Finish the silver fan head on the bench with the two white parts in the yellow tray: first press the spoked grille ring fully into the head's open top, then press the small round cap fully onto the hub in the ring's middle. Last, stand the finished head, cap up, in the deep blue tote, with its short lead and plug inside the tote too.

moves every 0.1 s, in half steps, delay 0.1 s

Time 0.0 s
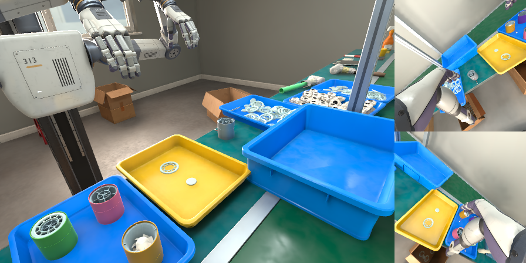C528 R455519382500600500572500431096t515488623i521606624m504606625r487607622l472604602e377490344 L484515468500600500428500569096t515512623i521394624m504394625r487393622l472396602e462523545

hold
B500501496
B500504487
B500509474
B500514460
B499518447
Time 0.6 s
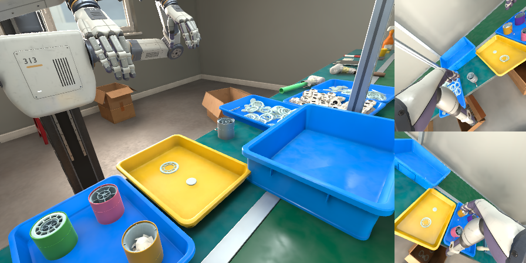C528 R452519377500600500567500426096t515488623i521606624m504606625r487607622l472604602e372490345 L486515461500600500433500574096t515512623i521394624m504394625r487393622l472396602e470523539

B498521437
B498524429
B497525425
B495525421
B493523422
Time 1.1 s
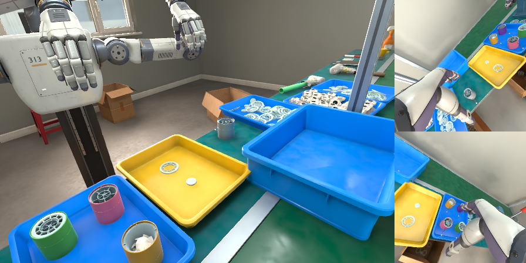C528 R439519364500600500549500413096t515488623i521606624m504606625r487607622l472604602e355490350 L491515438500600500451500587096t515512623i521394624m504394625r487393622l472396602e490523521

B492522423
B492520429
B492518434
B493514445
B494511455
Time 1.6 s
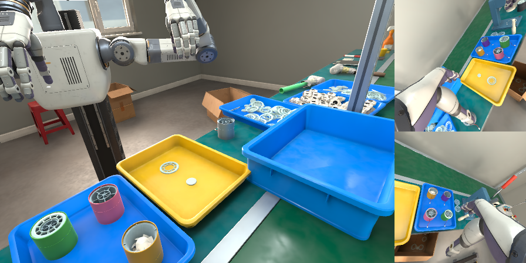C528 R416519355500600500523500403096t515488623i521606624m504606625r487607622l472604602e330490366 L486515412500600500477500597096t515512623i521394624m504394625r487393622l472396602e509523489

B495507469
B497504482
hold
hold
hold
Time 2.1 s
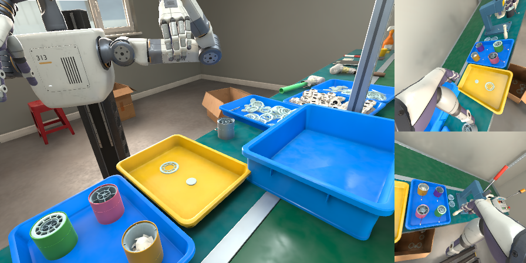C528 R410519354500600500517500401096t515488623i521606624m504606625r487607622l472604602e325490371 L484515406500600500483500599096t515512623i521394624m504394625r487393622l472396602e512523482

hold
hold
hold
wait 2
Li498500500m500512501r500507501l500501500
Li496500500m500543488r500533498l502518507
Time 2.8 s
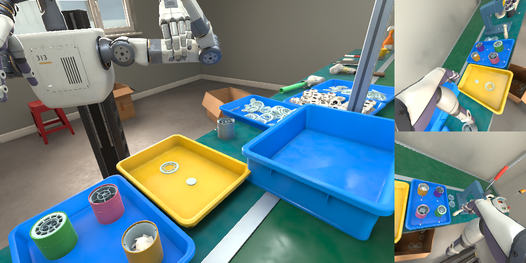C528 R410519354500600500517500401096t515488623i521606624m504606625r487607622l472604602e325490370 L484515407500600500483500599096t515512623i521394624m504396626r487394622l472396602e512523482

Li495500500m501559464r502562474l505549500
Lm502545454r502556453l507563475
Li498500500m502521464r503532451l505545455
Lm501505484l503517458
Lm501502493r500501490l500501479
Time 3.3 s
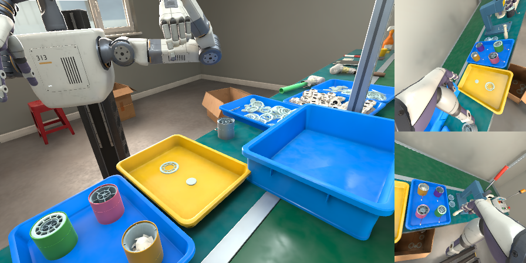C528 R410519354500600500517500401096t515488623i521606624m504606625r487607622l472604602e325490370 L484515407500600500483500599072t515512623i516396624m506456580r490460574l478462573e512523482

Lm500500496l501500496
L499510496500494500500t500490501i499510501m500500497r500499496l501500497
L496530488500484500500t500488501i499511501
L490556477500474500500t500487501i500513501
L487578467500470500500t500490497i500511494
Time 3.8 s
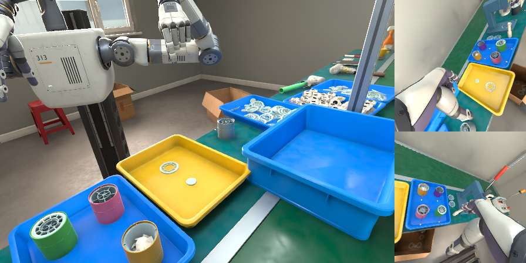C528 R410519354500600500517500401096t515488623i521606624m504606625r487607622l472604602e325490370 L483520404500600500474500597055t515501624i515406625m506456575r490460566l479461560e512524482

L485594461500470500500t500494498i500506497
L484602460500470500500t500494493i500504494
L484606460500470500500t500495501i500504501m500500499
L484604460499470498500t500501500i500501498m500500499
L484606460499468498500t500499498i500500499
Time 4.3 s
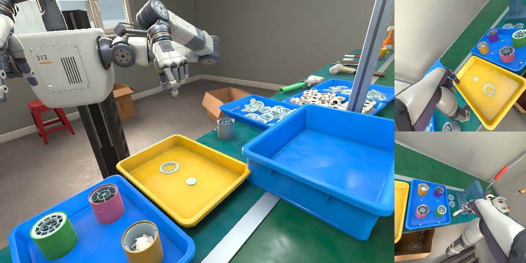C528 R410519354500600500517500401096t515488623i521606624m504606625r487607622l472604602e325490370 L479545394500600501450499586041t515492622i515416621m506456574r490460566l479461559e512522482

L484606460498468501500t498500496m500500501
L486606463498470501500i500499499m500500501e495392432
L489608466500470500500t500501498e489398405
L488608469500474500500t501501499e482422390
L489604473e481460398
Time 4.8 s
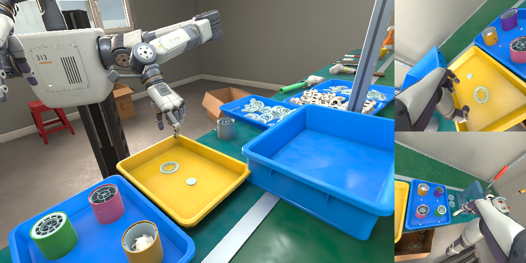C528 R410519354500600500517500401096t515488623i521606624m504606625r487607622l472604602e325490370 L476572386500600501430499571042t515492618i515414619m506457575r490460566l479461559e510498463

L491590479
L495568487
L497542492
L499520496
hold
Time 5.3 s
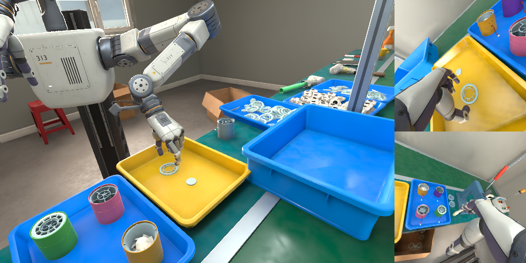C528 R410519354500600500517500401096t515488623i521606624m504606625r487607622l472604602e325490370 L474588382500600500428500570042t515492617i515414619m506457575r490460566l479461559e508497450

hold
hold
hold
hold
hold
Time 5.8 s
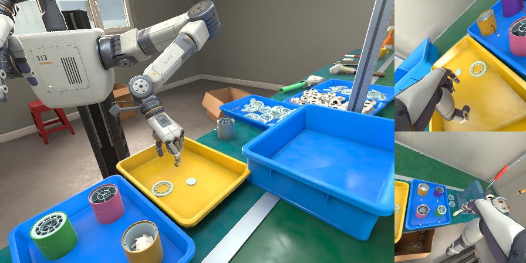C528 R410519354500600500517500401096t515488623i521606624m504606625r487607622l472604602e325490370 L474587382500600500428500570042t515492617i515414619m506457575r490460566l479461559e508497450

L498500484
L496500462e481476456
L495500438e467462432
L495500425e462466426
L494500424
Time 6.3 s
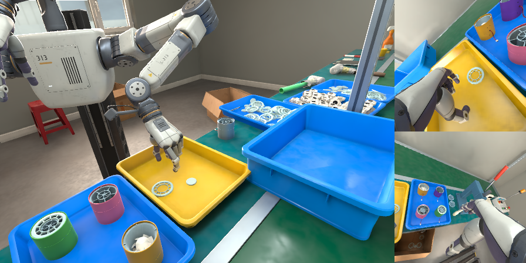C528 R410519354500600500517500401096t515488623i521606624m504606625r487607622l472604602e325490370 L473588374500600500428500570042t515492617i515414619m506457575r490460566l479461559e504493443

L493498429
L495500445
L498498458
L498500478
hold
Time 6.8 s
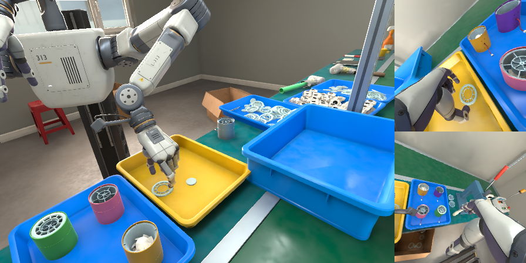C528 R410519354500600500517500401096t515488623i521606624m504606625r487607622l472604602e325490370 L472587360500600501428500570042t515492617i515414619m506457575r490460566l479461559e497490429

L500500500
hold
hold
L501514502
L501526502
L500532503
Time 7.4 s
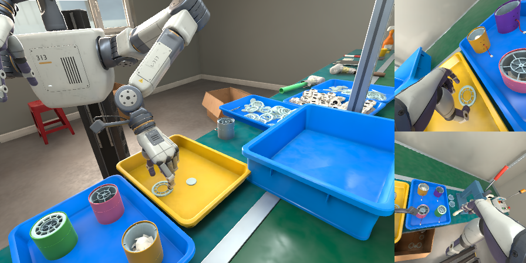C528 R410519354500600500517500401096t515488623i521606624m504606625r487607622l472604602e325490370 L472590359500600500428500570042t515492617i515414619m506457575r490460566l479461559e497491428

L500526500
L500524500
L500520500
L498514501
hold
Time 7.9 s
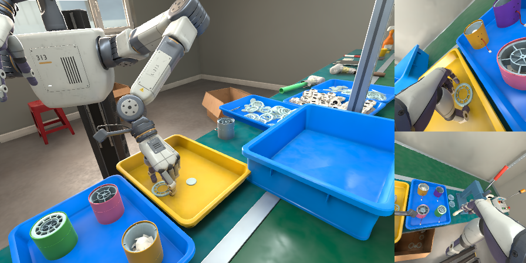C528 R410519355500600500517500401096t515488623i521606624m504606625r487607622l472604602e325490370 L472594359500600500428500570042t515492617i515414618m506457575r490460566l479461559e497494426

Lt500500501
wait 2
L501510502500500500500t501501501
Lt501498497i501505493
Lt502490490i502511491
Lt501496499i500504500m500500499
Lt500493498i500505500m500500497r500500497l500499498
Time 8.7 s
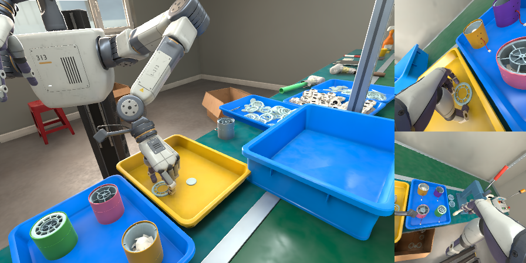C528 R410519354500600500517500401096t515488623i521606624m504606625r487607622l472604602e325490370 L472595360500600500428500569032t516486612i516421612m506457575r490460566l479461559e497494426

L500500500l501500497
Lt500497498i500503497m500500497r500500497
Lt500497498i500503498m500500497r500500497l500500498
L501496502t500496499i500504499m500500497r500500497l500500498
L501488502t500494499i501505499m500500497l500500498
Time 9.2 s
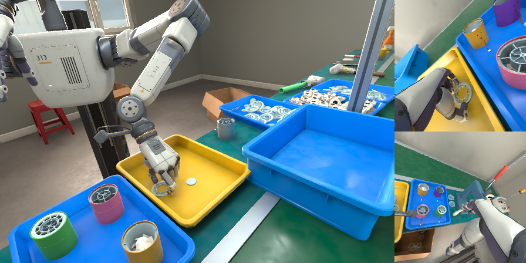C528 R410519354500600500517500401096t515488623i521606624m504606625r487607622l472604602e325490370 L472595359500600500428500570032t515486612i515421613m506456570r490460562l479461556e497494426

L500478500i501506499m500500497r500500497l501499498
L501470502t500493498i501507498m500500497l501499498
L505466506m500500497r500499497l500499498
L511464514t500493499m500500497l500499498
L514468517r500499498
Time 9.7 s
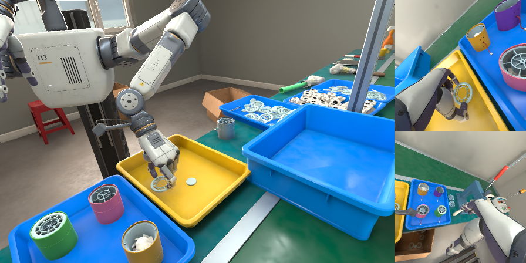C528 R410519354500600500517500401096t515488623i521606624m504606625r487607622l472604602e325490370 L473589360500600500428500570032t515486611i515421613m506456565r490460558l479460553e498490430

L511476517m500499498l500499499
L506486511
Lm500499499r500499499l500499499
hold
hold
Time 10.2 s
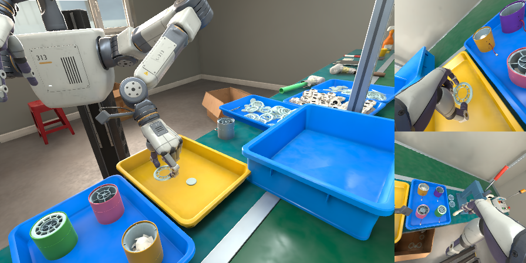C528 R410519354500600500517500401096t515488623i521606624m504606625r487607622l472604602e325490370 L475584363500600500428500570033t515486612i515421613m506455563r490458556l478458551e500489435

Lr499498499
L507496509
L520486525
L536472546
L548462564
L555460577
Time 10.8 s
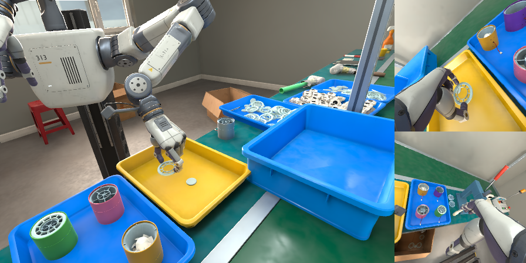C528 R410519354500600500517500401096t515488623i521606624m504606625r487607622l472604602e325490370 L480581369500600500428500570033t515486612i515421613m506455563r489457556l478458551e505490448

L557464580
L555472577
L541484559
L529492543e505672590
L524496534e488668565
